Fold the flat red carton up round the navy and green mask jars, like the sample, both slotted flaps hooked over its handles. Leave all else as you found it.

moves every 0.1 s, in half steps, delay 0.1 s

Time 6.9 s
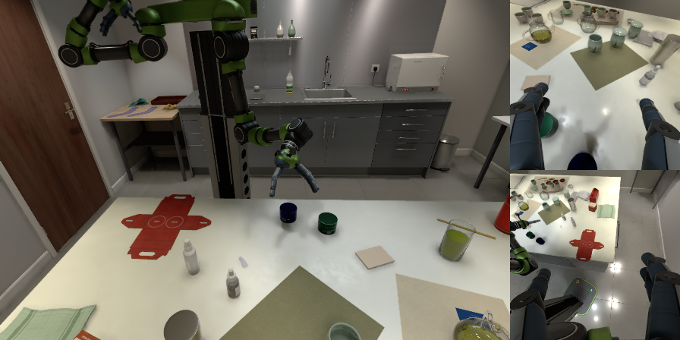C530 R354498557508575434401499486126t500425646i512574647m488574647e278520585 L523621424511561421401500486126t500575645i512426647m488426647e482610536

hold
hold
hold
hold
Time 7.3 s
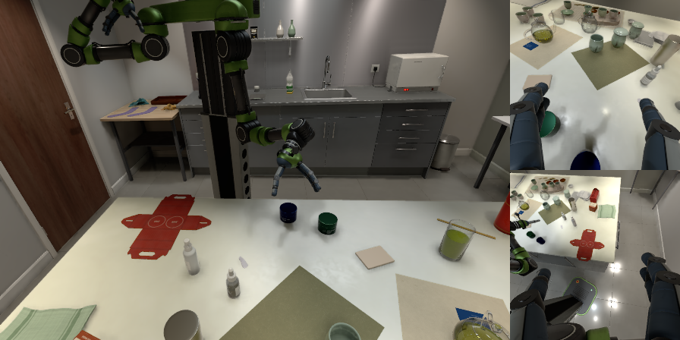C530 R355497557508575434401498486126t500425646i512574647m488574647e278521583 L523621424511561421401500487126t500575645i512426647m488426647e483610536

hold
hold
hold
hold
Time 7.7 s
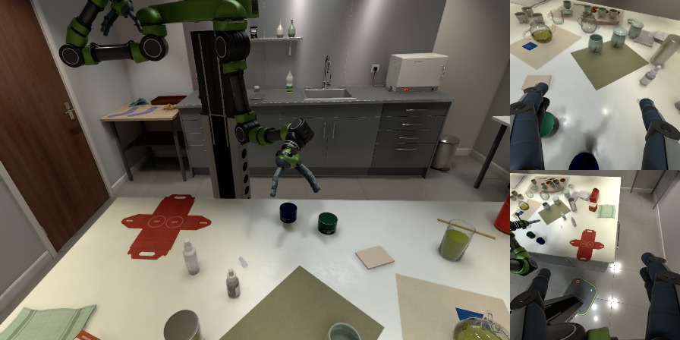C530 R355497557508575434401498486126t500425646i512574647m488574647e278521584 L523621424511561421401500487126t500575645i512426647m488426647e483610536

hold
hold
R489510489506486465500 L497510524506498501500t500495500i500505500m500505500
R481520477515472431500 L494522550510494503500t500488500i500512500m500512500
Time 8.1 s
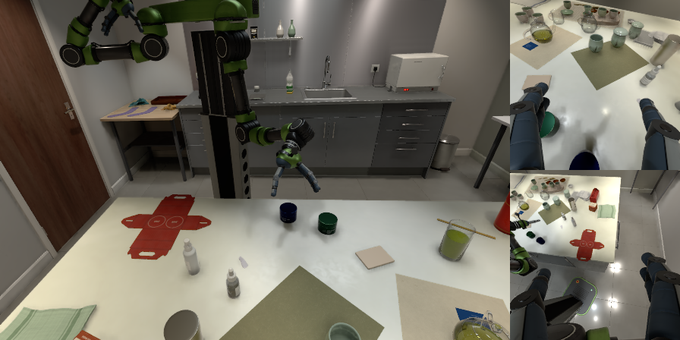C530 R355498556511575434401501485126t500425646i512574647m488574647e279523582 L523622425511561422401500486126t500574646i512427647m488427647e482610536

R474532463520460402500 L489532571514492504500t500488500i500512500m500512500
R472542452526458390500 L484534577516492504500t500489500i500511500m500511500
R475552444528458387500 L486536579518492504500t500494500i500502500m500502500
R480560437533462383500 L488538583520490504500t500491501i500507501m500507501
